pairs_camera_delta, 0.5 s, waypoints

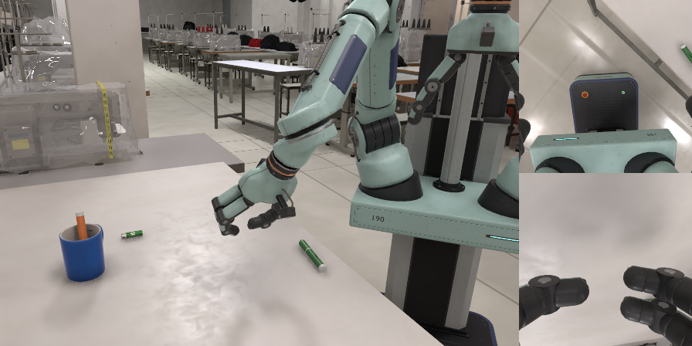R -39 111 889, -43 67 61, -84 -4 -55, 29, tips 0 -26 159, 15 25 160, -15 25 160. L 374 -97 760, -1 94 34, -94 -13 33, 152, tips 0 92 177, 15 -91 178, -15 -91 178. Camera 505, 1 -94 -33

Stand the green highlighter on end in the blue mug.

R: position x=+170 y=+52 z=+29 rotation rx=-23.4 ry=+17.5 rz=-18.6 grip=-1 thumb thumb_x=+0 thumb_y=+0 thumb_z=+0 index index_x=+0 index_y=+0 index_z=+0 middle middle_x=+0 middle_y=+0 middle_z=+0 | L: position x=+0 y=+0 z=+0 rotation rx=-0.1 ry=+0.0 rz=+0.0
